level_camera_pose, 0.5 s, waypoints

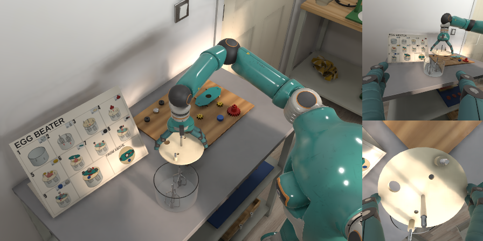R 0 1026 868, 2 100 -2, 99 -1 10, 126, tips 0 -86 138, 12 86 139, -12 87 139. L 64 973 425, -48 7 87, 88 0 48, 126, tips 0 75 145, 12 -74 147, -12 -74 147. Base. Camera 1170, 0 72 70, 100 0 0
R500756467502600498599499510126t500500500i500500500m500500500 L516743356452507587588500548126t500500500i500500500m500500500 B500500500

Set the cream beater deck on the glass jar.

R499756462502600498599499510126t500521509i500482507m500485506
